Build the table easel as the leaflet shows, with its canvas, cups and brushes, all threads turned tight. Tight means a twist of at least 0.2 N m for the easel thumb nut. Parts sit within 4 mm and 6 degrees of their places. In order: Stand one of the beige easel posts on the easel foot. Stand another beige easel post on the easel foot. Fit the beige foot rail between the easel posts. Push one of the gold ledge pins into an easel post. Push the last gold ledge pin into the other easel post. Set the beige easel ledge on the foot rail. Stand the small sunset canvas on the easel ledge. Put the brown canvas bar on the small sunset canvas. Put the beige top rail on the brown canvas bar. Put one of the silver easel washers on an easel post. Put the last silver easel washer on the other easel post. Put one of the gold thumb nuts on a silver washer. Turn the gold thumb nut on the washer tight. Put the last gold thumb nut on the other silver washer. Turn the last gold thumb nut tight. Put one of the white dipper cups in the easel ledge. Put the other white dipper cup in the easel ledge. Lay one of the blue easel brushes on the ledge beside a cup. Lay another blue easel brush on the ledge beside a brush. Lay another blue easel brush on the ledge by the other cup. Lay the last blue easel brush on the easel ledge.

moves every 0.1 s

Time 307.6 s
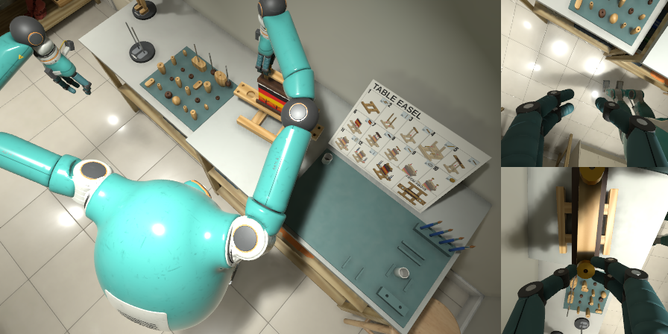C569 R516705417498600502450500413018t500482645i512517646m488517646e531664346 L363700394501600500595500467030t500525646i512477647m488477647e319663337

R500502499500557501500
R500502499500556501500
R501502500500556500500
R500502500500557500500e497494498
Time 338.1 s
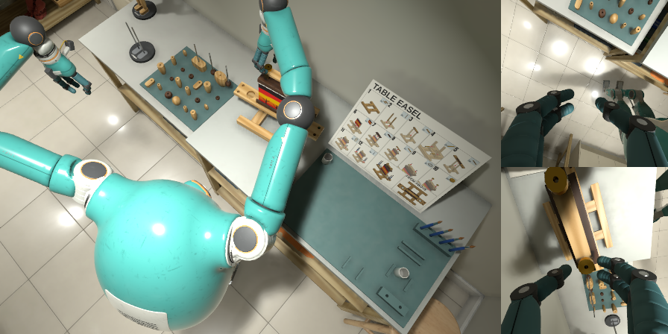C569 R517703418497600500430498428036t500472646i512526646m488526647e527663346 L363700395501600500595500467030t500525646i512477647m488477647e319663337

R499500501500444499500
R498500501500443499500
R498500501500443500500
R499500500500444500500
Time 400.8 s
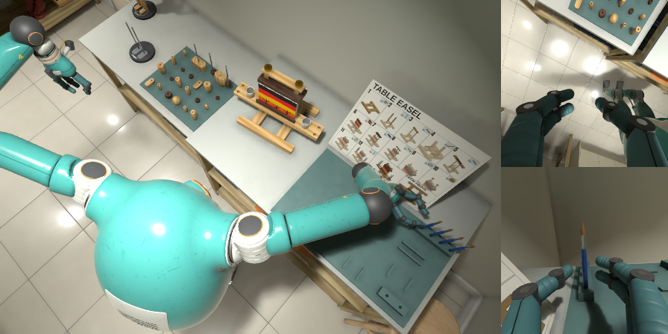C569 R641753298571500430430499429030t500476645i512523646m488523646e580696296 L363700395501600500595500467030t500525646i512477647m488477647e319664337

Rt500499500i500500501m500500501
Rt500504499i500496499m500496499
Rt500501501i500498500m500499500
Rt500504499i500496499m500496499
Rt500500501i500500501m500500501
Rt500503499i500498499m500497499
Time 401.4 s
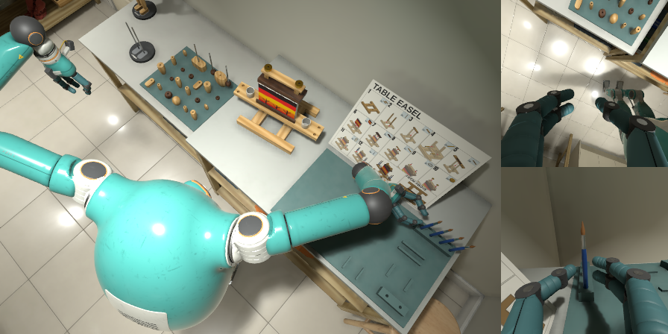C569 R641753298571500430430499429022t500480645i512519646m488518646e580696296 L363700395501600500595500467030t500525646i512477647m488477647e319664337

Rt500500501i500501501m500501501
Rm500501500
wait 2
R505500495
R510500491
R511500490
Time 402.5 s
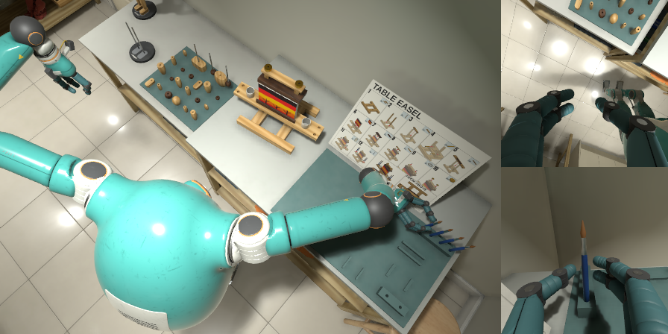C569 R647753292571500430430499429024t500479646i512520647m488520647e580696294 L363700395501600500595500467030t500525646i512477647m488477647e319664337

hold
hold
R500500500t500504500i500495500m500496500
Rt500505500i500494500m500495500
Rt500505500i500494500m500495500
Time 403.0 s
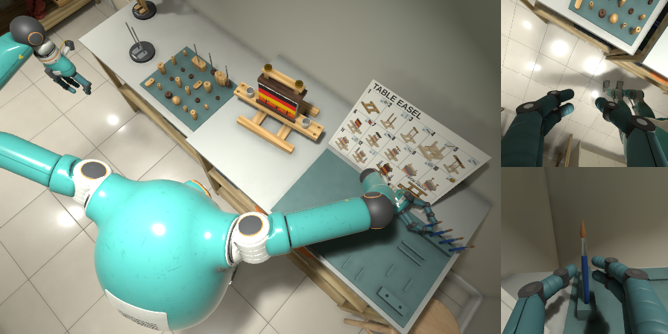C569 R647753292571500430430499429020t500481646i512518647m488518647e580696293 L363700395501600500595500468030t500525646i512477647m488477647e319664337

Rt500505500i500494500m500495500
Rt500505500i500494500m500495500
Rt500505500i500494499m500495500
Rt500505500i500494499m500495500
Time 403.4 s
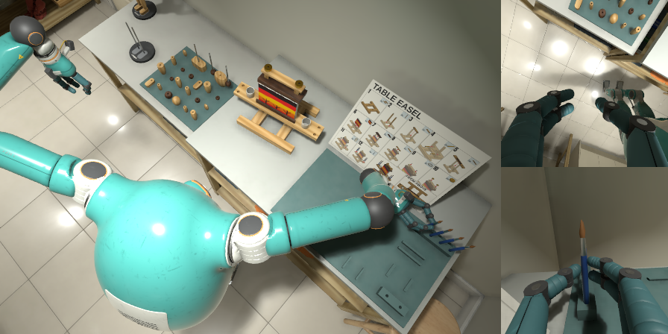C569 R647753292571500430430499429007t500487646i512511647m488512647e580696293 L363700395501600500595500467030t500525646i512477647m488477647e319664337

Rt500501499i500498499m500499499
Rt500504498i500496499m500497499
Rt500507497i500495498m500496498
Rt500507497
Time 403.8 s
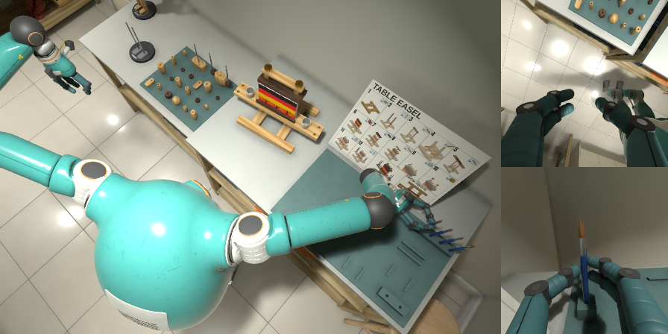C569 R647753292571500430430499429006t500487646i512510647m488511647e580696293 L363700395501600500595500467030t500525646i512477647m488477647e319664337

hold
Ri500495498
hold
hold
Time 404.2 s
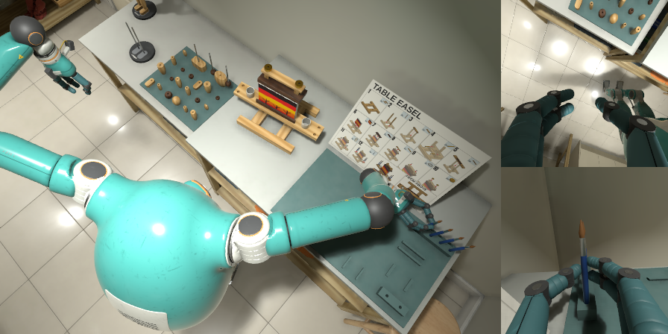C569 R647753292571500430430499429005t500488645i512510647m488511647e580696293 L363700395501600500595500467030t500525646i512477647m488477647e319664337

R500491500
R500483500501501500500
R498483502503502499500
R495488506505504498500
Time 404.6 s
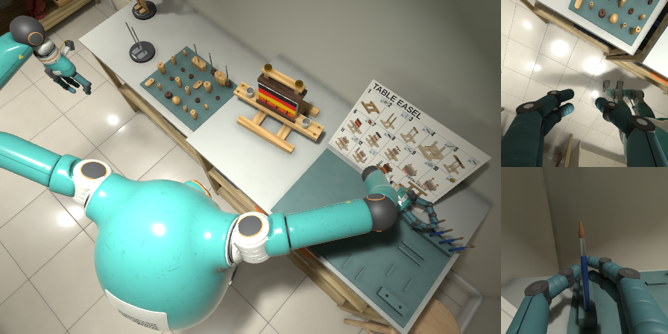C569 R647748292570501429429501430005t500488645i512510647m488511647e581692291 L363700394501600500595500467030t500525646i512477647m488477647e319664337

R489492512510507497500
R482496519516509496500
R474498526524513494500
R468499531529516494500
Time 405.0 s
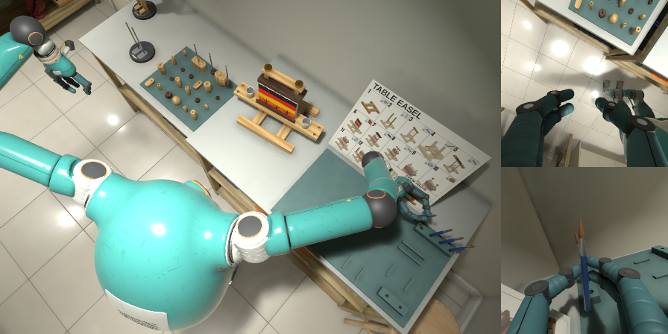C569 R639746300560515422421521443005t500488645i512510647m488511647e580691294 L363700395501600500595500468030t500525646i512477647m488477647e319664337

R466498533531517496500
R467498533530517498500
R468497532529517500500
R469497531529516502500e498485498
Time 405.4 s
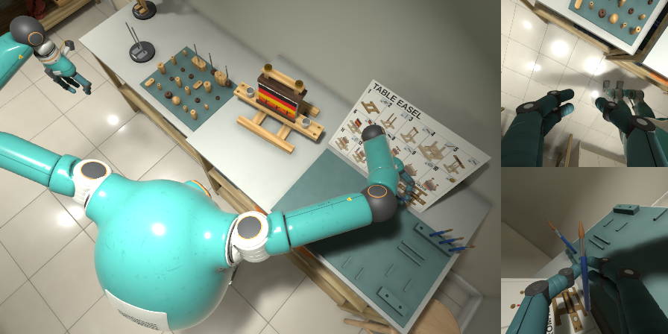C569 R626747313544544422413542474005t500488645i512510647m488511647e579687296 L363700395501600500595500467030t500525646i512477647m488477647e319664337

R470495529528515504500
R470494529527515507500
R471494528526514510500
R472493527526512511500
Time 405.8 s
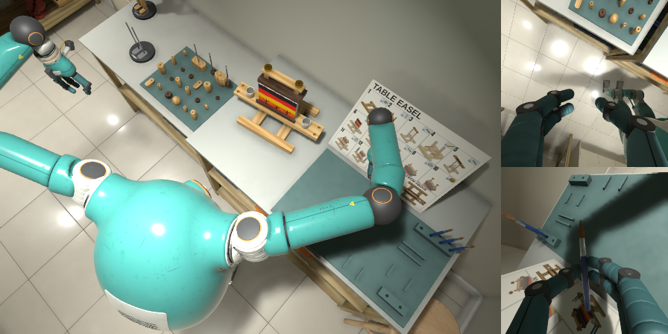C569 R612745326524576439409538512005t500488645i512510647m488511647e579682293 L363700395501600500595500468030t500525646i512477647m488477647e319663337

R472492527525511513500
R472491526524510515500
R474490526522509517500
R474489526520508519500
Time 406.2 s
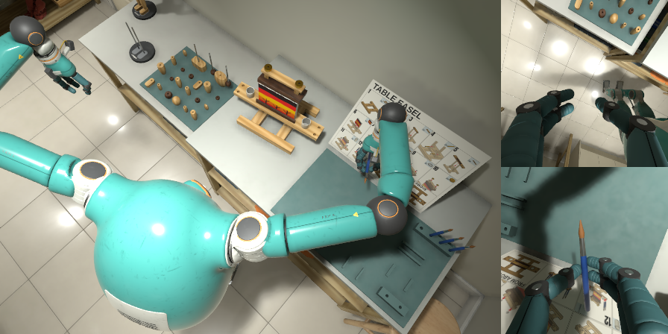C569 R598742341496596473408506539005t500488645i512510647m488511647e579679286 L363700394501600500595500467030t500525646i512477647m488477647e319663337

R475488526519507521500
R476487525518506523500
R477487524515506525500
R478486525513505527500
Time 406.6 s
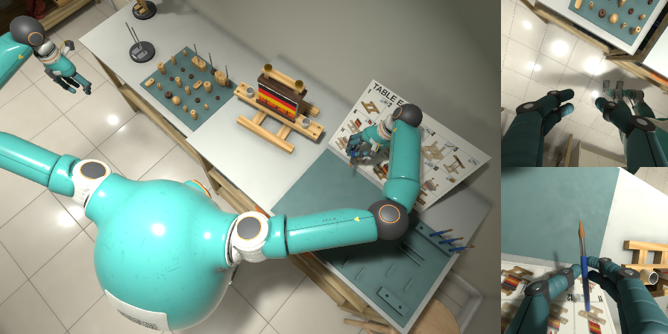C569 R587736353463593501417466544005t500488645i512510647m488511647e580680284 L363700394501600500595500467030t500525646i512477647m488477647e319663337

R479485524509505528500
R480485523506505528500
R482485522503506529500e498512525
R484485521500506530500e496516529
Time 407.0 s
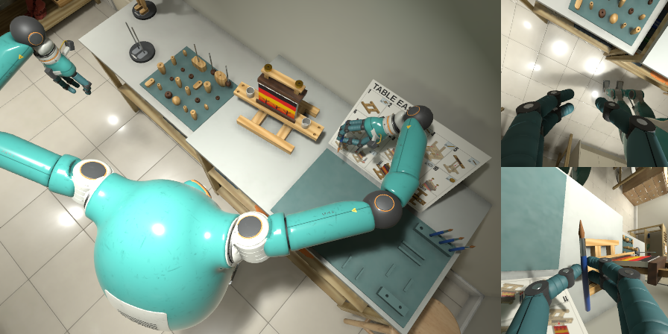C569 R579730362433573514438435544005t500488645i512510647m488511647e579685293 L363700395501600500595500467030t500525646i512477647m488477647e319663337

R485485521497507529500
R486486519493509529500
R487487518489510530500
R488488517485511530500
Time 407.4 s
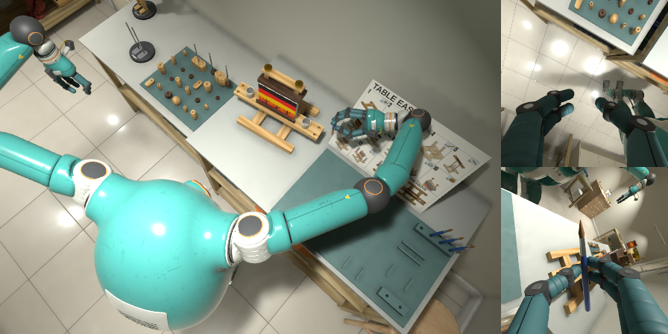C569 R572722372408534521483419556005t500488645i512510647m488511647e577694304 L363700395501600500595500467030t500525646i512477647m488477647e319663337

R490490515481512528500
R491492514478514527500
R492495513474515525500
R494499512471516523500t500505498m500495498
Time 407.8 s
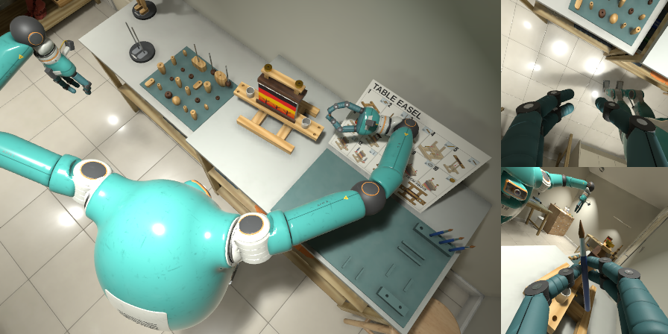C569 R568718378406507532521438575005t500488645i512510647m488511647e578699301 L363700395501600500595500467030t500525646i512477647m488477647e319663337

R495506510470515520500
R497513508472514516500
R498525506477512511500
R499533504483511507500
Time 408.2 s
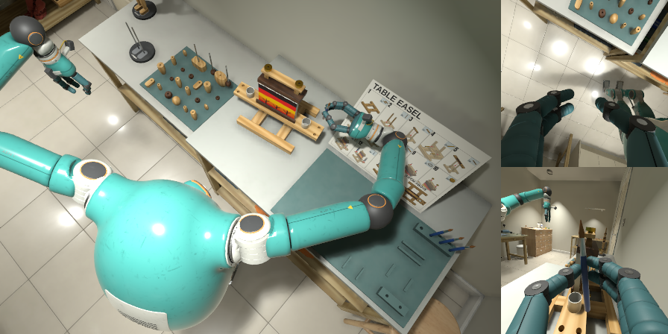C569 R566723383415499553553486584005t500488645i512510647m488511647e580698293 L363700394501600500595500468030t500525646i512477647m488477647e319663337

R499530502491507504500
R500521500497503501500
R500511500
R500503500500500500500
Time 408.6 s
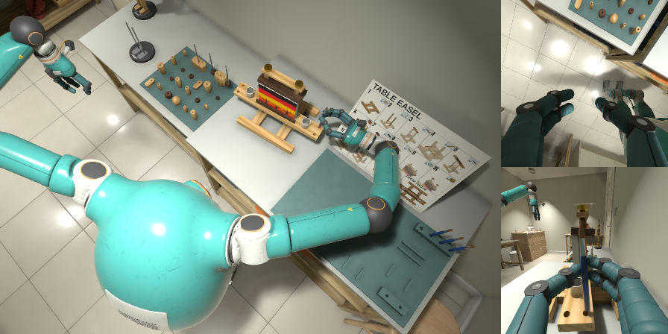C569 R567732384419501559559495581005t500488645i512510647m488511647e581701291 L363700395501600500595500467030t500525646i512477647m488477647e319664337

hold
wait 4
R500501500
R500503500499500501500
R499504500
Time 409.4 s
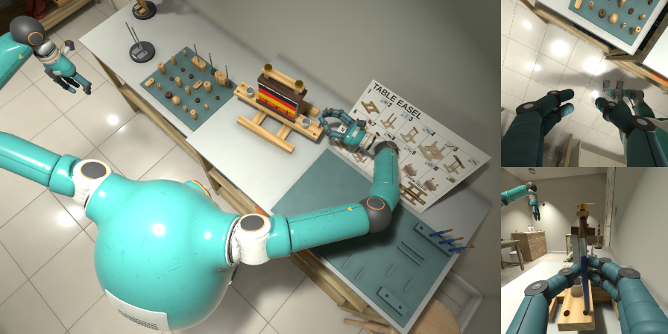C569 R566733384419501559558496581005t500488645i512510647m488511646e581701292 L363700395501600500595500467030t500525646i512477647m488477647e319663337

R499503500499500501500
R500502500
R500502500
R500503500
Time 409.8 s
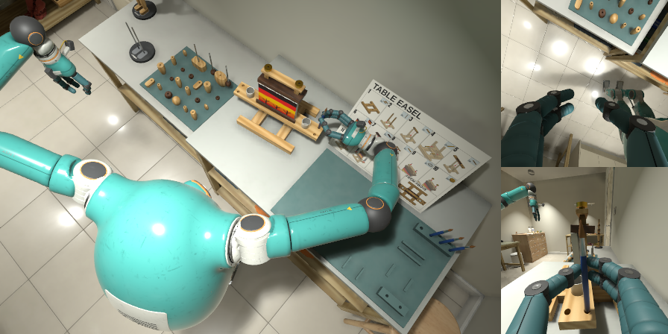C569 R566734384419500559559497581005t500488645i512510647m488511647e580702292 L363700395501600500595500467030t500525646i512477647m488477647e319663337

hold
R500501500
hold
hold
R500503500t500506498i500494497m500494498
